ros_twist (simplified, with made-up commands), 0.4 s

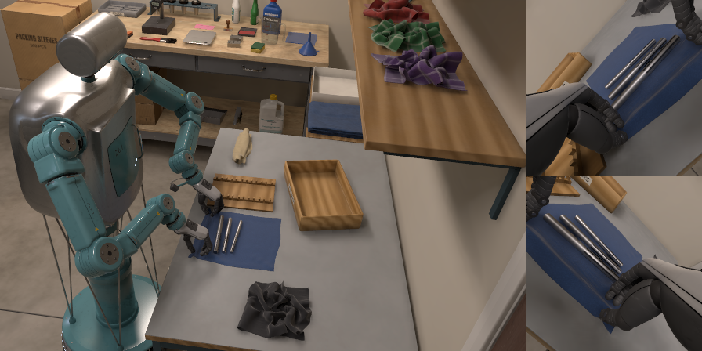R 382 -95 815, 2 1 -100, 100 7 2, 16, tips 15 31 124, 21 62 126, 4 63 125. L 381 100 815, 1 0 -100, -100 6 -1, 6, tips 15 -35 124, 21 -55 125, 4 -57 125. Base. Camera 673 -1177 1960, -7 80 -59, 99 13 6

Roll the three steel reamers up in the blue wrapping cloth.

right_twist: {linear: {x: 0.018, y: -0.002, z: -0.004}, angular: {x: 0.00, y: 0.00, z: 0.00}}
right_gripper: {position: 0.019}
right_thumb: {thumb_x: 0.000, thumb_y: 0.000, thumb_z: 0.000}
right_index: {index_x: 0.000, index_y: 0.000, index_z: 0.000}
right_middle: {middle_x: 0.000, middle_y: -0.003, middle_z: 0.000}
left_twist: {linear: {x: 0.017, y: 0.003, z: -0.002}, angular: {x: 0.00, y: 0.00, z: 0.00}}
left_gripper: {position: 0.007}
left_thumb: {thumb_x: 0.000, thumb_y: 0.000, thumb_z: 0.000}
left_index: {index_x: 0.000, index_y: 0.000, index_z: 0.000}
left_middle: {middle_x: 0.000, middle_y: 0.000, middle_z: 0.000}
cmd_vel: {linear: {x: 0.000, y: 0.000}, angular: {z: 0.000}}
